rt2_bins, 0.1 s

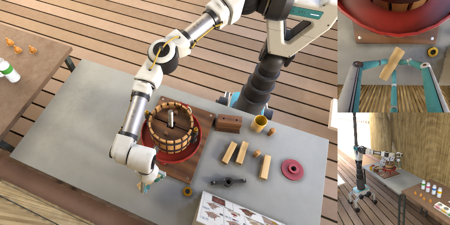R 695 -372 73, 0 0 -100, 54 84 0, 33, tips 0 -26 199, 17 11 199, -18 12 199. Base. Camera 886 -204 1091, -45 -17 -88, -32 95 -2

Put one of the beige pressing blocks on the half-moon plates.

0 123 126 149 128 128 130 228 128 128 128 128 128 128 128 128 128 128 128 128
